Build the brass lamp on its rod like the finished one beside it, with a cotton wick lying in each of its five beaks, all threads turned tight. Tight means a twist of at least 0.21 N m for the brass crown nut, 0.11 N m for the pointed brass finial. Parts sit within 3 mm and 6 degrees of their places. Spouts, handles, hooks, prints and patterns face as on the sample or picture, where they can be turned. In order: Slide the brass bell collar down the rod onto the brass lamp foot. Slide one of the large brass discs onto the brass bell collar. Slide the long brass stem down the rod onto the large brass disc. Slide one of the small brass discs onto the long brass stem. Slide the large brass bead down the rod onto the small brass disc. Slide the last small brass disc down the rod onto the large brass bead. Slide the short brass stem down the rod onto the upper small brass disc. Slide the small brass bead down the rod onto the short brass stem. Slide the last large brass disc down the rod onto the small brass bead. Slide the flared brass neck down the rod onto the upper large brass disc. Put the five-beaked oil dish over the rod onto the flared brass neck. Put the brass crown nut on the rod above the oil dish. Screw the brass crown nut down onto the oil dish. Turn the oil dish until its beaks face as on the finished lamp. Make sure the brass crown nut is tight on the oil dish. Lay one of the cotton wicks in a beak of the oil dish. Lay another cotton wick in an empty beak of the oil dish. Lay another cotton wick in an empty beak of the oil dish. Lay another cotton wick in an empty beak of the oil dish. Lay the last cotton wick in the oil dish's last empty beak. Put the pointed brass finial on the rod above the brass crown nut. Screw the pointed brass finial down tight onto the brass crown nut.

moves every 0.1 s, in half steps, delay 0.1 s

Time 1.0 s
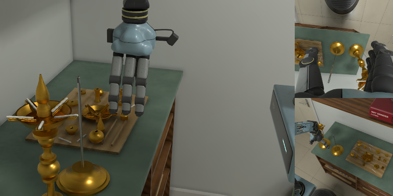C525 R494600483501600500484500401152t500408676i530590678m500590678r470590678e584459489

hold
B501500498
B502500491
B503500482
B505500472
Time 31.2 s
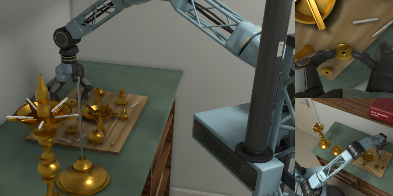C525 R428680627500600500406500466047t500463661i530609668m500534663r470608669e515550582

Rm500498499
Rt500502499i500498501m500497499r500499501
Rt500503498i500497502m500496498r500497502
Rt500504498i500496502r500495503
Rt500502499i500499501m500498499r500498501
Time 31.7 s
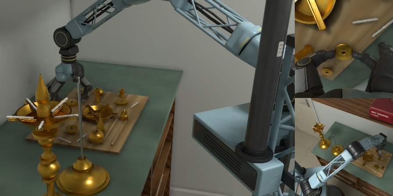C525 R427680627500600500406500466047t500463660i530605671m500533662r470604671e515550582

R500498500t500500501i500502499m500500501r500502498
hold
R499500499t500499502m500501503
R500504500t500498503m500502503
Rr500501500
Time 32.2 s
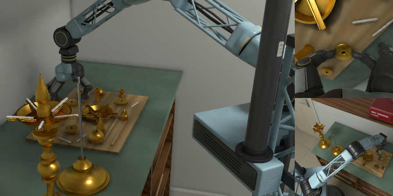C525 R427680627500600500406500466048t500463661i530607670m500534664r470607669e515550581

R500504500t500499501
hold
hold
Rt500501498i500507495m500503501r500506496
Rt500503497i500516488m500499500r500516489
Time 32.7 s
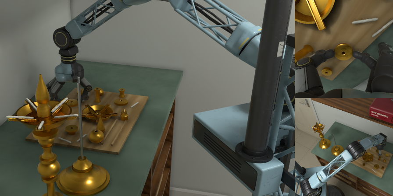C525 R427680627500600500406500466052t500461663i530607670m500536666r470608669e515550582

Rt500504497i500510492m500496499r500510493
Ri500501499m500495498r500501500
Ri500493505r500496503
Rr500499501
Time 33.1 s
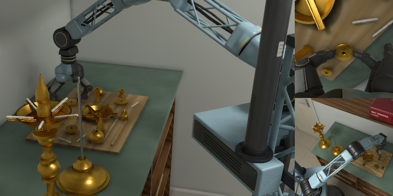C525 R427680627500600500406500466049t500463660i530617663m500536666r470616664e515551582

Ri500494504
Ri500495503r500501499
R501498501
hold
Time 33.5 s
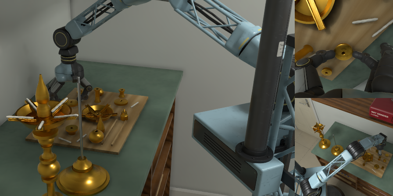C525 R427680627500600500406500466049t500463660i530610668m500535665r470615665e515550581

R501496499i500499501r500498501
Rt500502499m500497499r500497502
R500498500i500499501m500497499r500496503
Rt500503499i500497502m500496499r500494504
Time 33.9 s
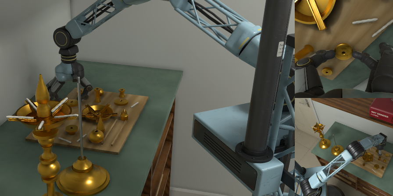C525 R427680627500600500406500466047t500463660i530609669m500534664r470613666e515550581

Ri500494503m500496499r500494504
Ri500494504r500495503
Ri500499501m500497499r500498501
Ri500505497m500499499r500502498
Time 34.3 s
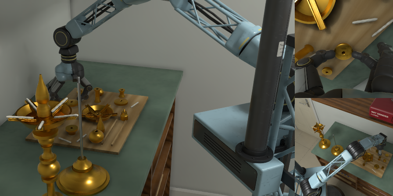C525 R427680627500600500406500466046t500463660i530603672m500533664r470607670e515550582

R500496500i500509494r500506496
R500490500t500503498i500509494r500507495
R500474497i500507495m500498499r500506496
R503456494t500502498i500503498m500497499r500503498
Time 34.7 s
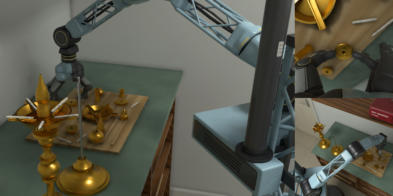C525 R427678627500600500406500466044t500465659i530612667m500533663r470612667e515548581

R510446479500498500500t500502499m500496499r500501500
R520444458500496500500t500504500i500511491m500503498r500511491
R529446435500494500500t500506500m500501498
R523464449m500498498
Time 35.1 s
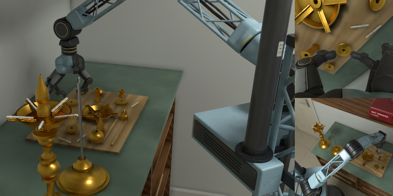C525 R430667621499600500407500464040t500468658i530618662m500531661r470619662e520536576

R510486479t500504500m500494499
Rt500503500r500501499
Rm500495500
Rt500501499i500499501m500494498r500498502
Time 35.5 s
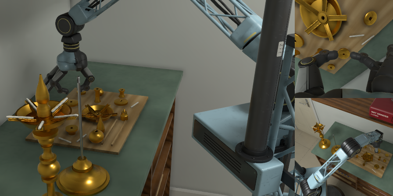C525 R432664616500600501407500463032t500472658i530624657m500527660r470625657e521533575

Rt500507496i500496504m500486494r500495505
R499502504m500487494
R497502511t500500501i500498502m500499500r500498502
R493504518t500488506i500502498m500516508r500502498
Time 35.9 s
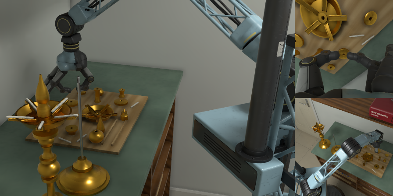C525 R432664617500600500407500463013t500478655i530621660m500514655r470621660e521534575

R490508527t500482507i500504497m500523510r500504496
R488510531t500485505
R488510531m500510503r500505496
R488508528r500503497
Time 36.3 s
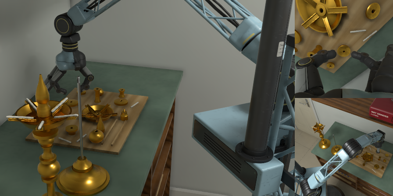C525 R430666622500600500407500463049t500463662i530625657m500535665r470621660e519539578

R491508523t500498501r500504496
R494504517r500501499
R497502508r500501499
R499500504
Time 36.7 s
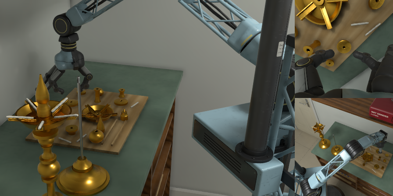C525 R428667627500600500407500463054t500460664i530625657m500538665r470625657e518543580

hold
hold
R500500500
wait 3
R500508500
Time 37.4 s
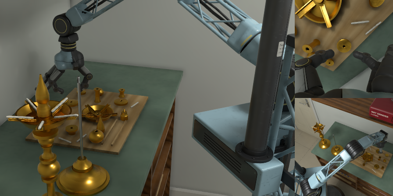C525 R428668627500600500407500463054t500460663i530625657m500538665r470625657e518543580

R499518499
R496530499
R496538499
R499544499
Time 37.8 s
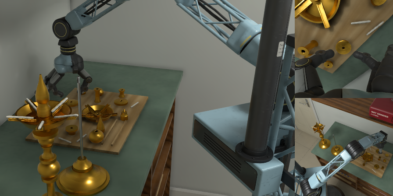C525 R427673627500600500407500463054t500460663i530625657m500538665r470625657e516547581

R500540500
R500526500500500500500
R500516500
R500510500
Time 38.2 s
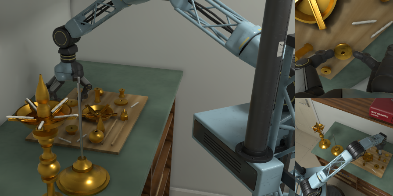C525 R427680627500600500407500463054t500460663i530625657m500538665r470625657e515550582

R500506500
R500504500
hold
hold
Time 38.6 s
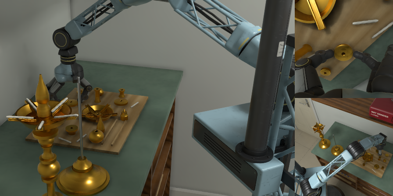C525 R427681627500600500407500463055t500460663i530625657m500538665r470625657e514551582

hold
Rm500497495
Rm500495495
Rm500498498
Rt500503499i500499501m500499502r500499501
Rt500505498i500496504m500498502r500494505
Ri500494505m500497501r500493506
Ri500493506m500495499r500492506
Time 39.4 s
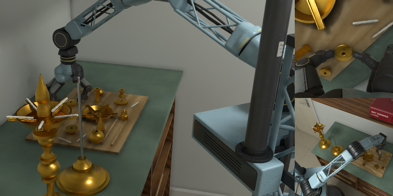C525 R427681627500600500407500463050t500462662i530621660m500535663r470620661e514551582

Rt500503499i500495504r500492506
Rr500492506
Rm500496498r500494505
R500500500i500501499r500495503
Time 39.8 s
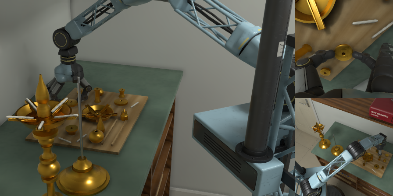C525 R427681627500600500407500463050t500462661i530614666m500535663r470612667e514551582

R500498500
hold
R500498500
R500498500t500502499m500497499
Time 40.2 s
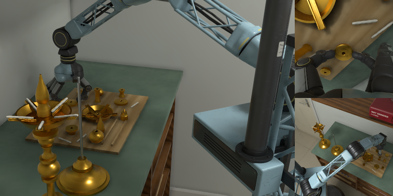C525 R427680627500600500407500463047t500463661i530611668m500533662r470608669e515551582

Rr500500501
Rt500502499
Rm500496498r500498501
Rt500503499i500502498m500495498
Rt500504498i500503498m500494497r500499500
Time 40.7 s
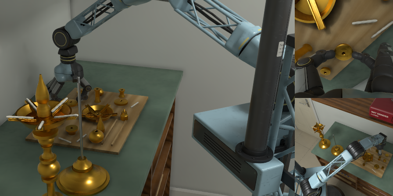C525 R427680627500600500407500463047t500463660i530611668m500533662r470607670e515551582

Ri500505496m500493497r500502499
R501494499t500505498
R501490499m500492497r500502499
R501474499t500506497m500491496
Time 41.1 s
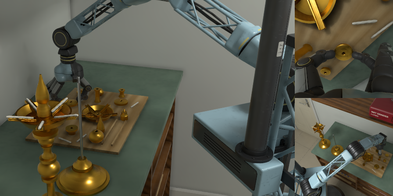C525 R427679627500600500407500463047t500463660i530611668m500533661r470609669e515550581

R503456497m500490496
R507442482500498500500
R516442459500496500500t500508497i500504497m500488495r500499501
R525444434500494500500
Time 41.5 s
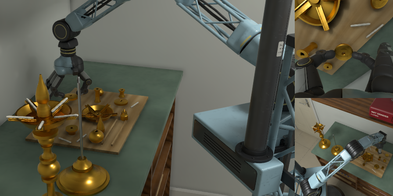C525 R428669623500600500408500462047t500463660i530611668m500533661r470609669e518541578

R532444418500494500500t500509497i500503498m500486494r500497501
R534442411499492499500
R534442409499492499500
R532442407499492499500t500510496i500500499m500484493r500498501
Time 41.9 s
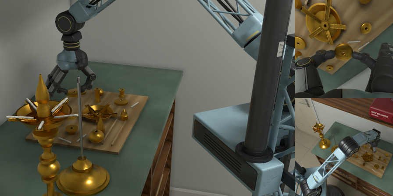C525 R435659607500600500410500457047t500463660i530613667m500533661r470606670e523528572

R532442407499492499500t500511496i500499501m500483493r500497502
R534442409499492499500
R531444409499494499500t500512495i500494504m500482492r500497502
R530444407499494499500i500496502m500481491r500497502
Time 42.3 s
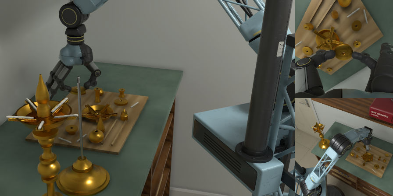C525 R442647588499600501412500452046t500463660i530613667m500533661r470603672e531513561

R530442407499492499500
R528442408499492499500t500514495i500496502m500479491r500497502
R525440408499492499500t500514494i500493504m500479490r500497502
R523438408499492499500t500516492i500492505m500477488r500496502
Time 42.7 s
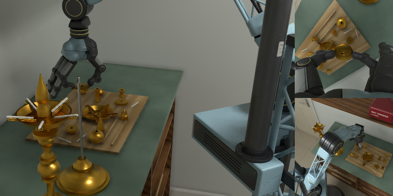C525 R449634566499600501415500447046t500463660i530606671m500533661r470600674e542499547

R520434408499492499500i500493504m500476488
R517432411499492499500
R508430414499492499500i500497501r500498501
R498426415499492499500
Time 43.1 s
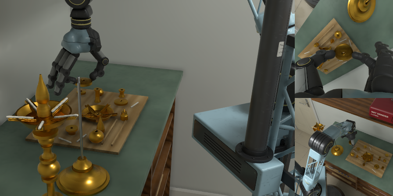C525 R453622549499600501418500443046t500463660i530599675m500533661r470597676e549492538

R488422419499492499500i500497501r500498501
R480422425499492499500
R471426430499494499500
R471432439499494499500
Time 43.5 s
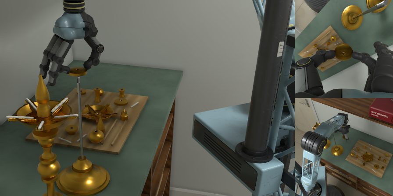C525 R449604531500600500422500438046t500463660i530596676m500533661r470595676e555488529

R474440447500494500500
R481452457
R484462466499496501500
R488472476
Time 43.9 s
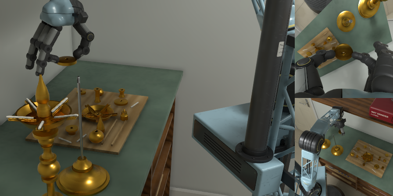C525 R445595522500600501424500435046t500463660i530596676m500533661r470595676e554487526

R493482487
R497490494
R499494499
hold
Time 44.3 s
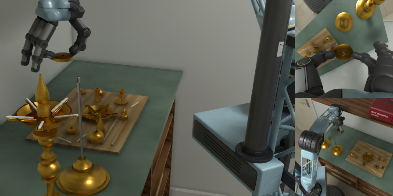C525 R443591519500600500424500435046t500463660i530596676m500533661r470595676e554487526

R501498499
hold
hold
R500498500
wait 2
R509500492
R516502482
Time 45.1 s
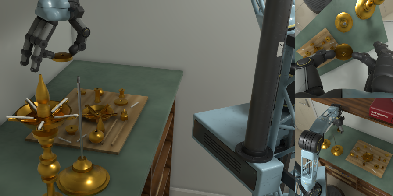C525 R444592519500600500424500435046t500463660i530596676m500533661r470595676e554487525

R523502472
R529502466
R532504467
R532504464
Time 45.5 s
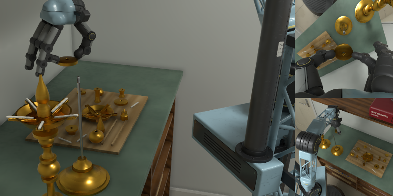C525 R449593512500600500424500435046t500463660i530596676m500533661r470595676e559485522

R530504465
R529504466
R524506473
R517510480
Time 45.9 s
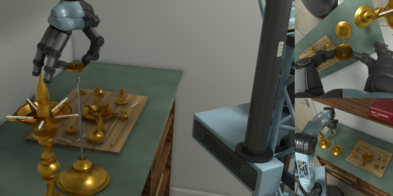C525 R455594505499600500424500435046t500463660i530596676m500533661r470595676e563483519

R509514489
R504516496
R500516500
R501516501
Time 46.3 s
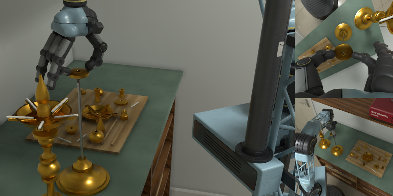C525 R456598504500600500424500435046t500463660i530596676m500533661r470595676e562483519

R501518501
R501520501
R500524500507500504500
R501526499513500510500
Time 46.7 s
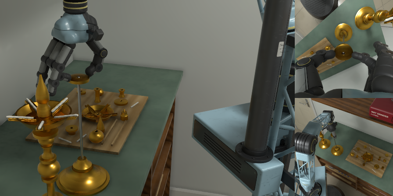C525 R456603504499600502424500435046t500463660i530596676m500533661r470595676e561484519

R503524497515498513500
R503526497515498513500
R501526499515500513500
R500526497515500516500
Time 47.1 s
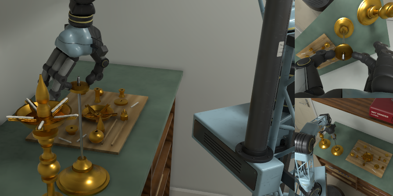C525 R457608504491599511425500434046t500463660i530596676m500533661r470595676e562483517

R501528499515500516500
R503530500515500513500
R501532499517500512500
R501530499515500513500
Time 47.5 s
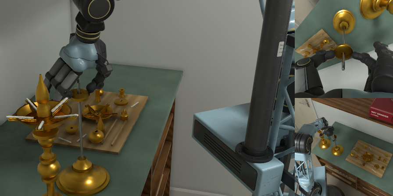C525 R457615504480595524424500435047t500463660i530596676m500533661r470595676e562483512

R501530499515500513500
R501530499515500513500
R501530499515500513500
R501532499511498511500
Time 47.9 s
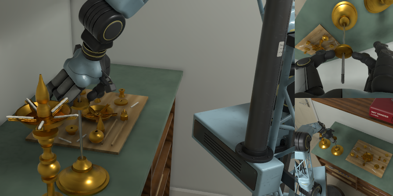C525 R457621504471589534424500435047t500463660i530596676m500533661r470595676e560484509

R503544500508498509500
R501558499
R501570499504500501500
R500574500
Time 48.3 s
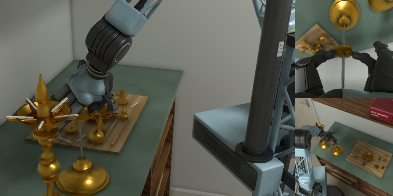C525 R457632504467587538425500434047t500463660i530596676m500533661r470595676e552487507

R501576501500500500500
R501576501
R501576501
R501574499
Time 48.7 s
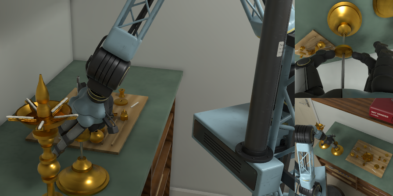C525 R457648504467587538425500434047t500463660i530596676m500533661r470595676e539493505

R501568499
R501560499
R503544500
R501526501
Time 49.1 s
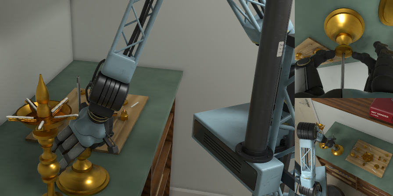C525 R457661504467587538425500434047t500463660i530596676m500533661r470595676e529499502

R501514501
R500508500
R500506500
hold
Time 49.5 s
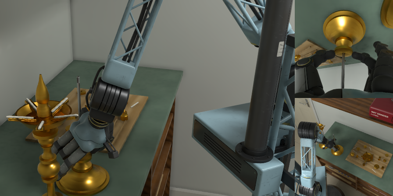C525 R457663504467587538425500434047t500463660i530596676m500533661r470595676e527500502

hold
Rt500509497m500487495
Rt500500501m500499500
Rm500501500
Rt500499502
Rt500498503m500501500
Rt500498503m500502500
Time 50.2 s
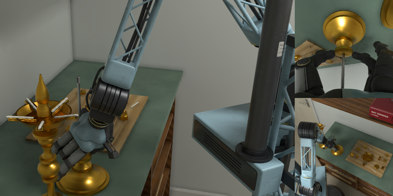C525 R457663504467587538425500434048t500462661i530596676m500534660r470595676e527501502

Rt500493508i500502499m500506506r500502499
Ri500515492m500508509r500515491
Ri500517490m500507509r500517491
Ri500516490m500501503r500516490
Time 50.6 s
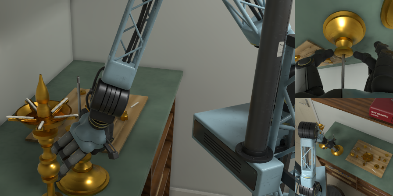C525 R457664504467587538425500434060t500456667i530600674m500540666r470598675e527501502

Rt500502498i500515489r500516489
Ri500512491r500511491
Rt500503496i500509493r500509492
Rm500499499r500504496
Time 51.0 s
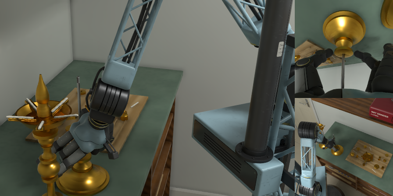C525 R457663504467587538425500434062t500456668i530621660m500541669r470620661e527501502

Ri500502498
Rr500505496
R504498496497500497500r500505496
R510496490493500493500r500505496
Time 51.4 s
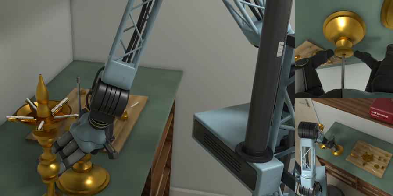C525 R457663504467587538425500434059t500458666i530624657m500540668r470621660e527501502

R519492482486500488500
R529488475478502483500
R537482475473502478500e529482553
R546480481472500477500e535480550
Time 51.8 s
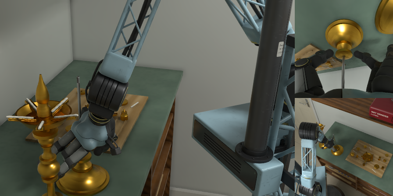C525 R461662500475592530424500434059t500458666i530624657m500540668r470625657e530498507

R557478495472500477500e543476544
R573474518475502480500e556470538
R586472539480502483500e570464529
R590472555485502487500e576464518
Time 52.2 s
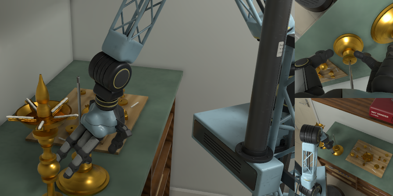C525 R475657500491599511424500435059t500458666i530624657m500540668r470625657e543491516

R587476569487504490500e575466511
R577478582490504490500e568472509
R561484594492504491500e551482515
R538490605494504494500
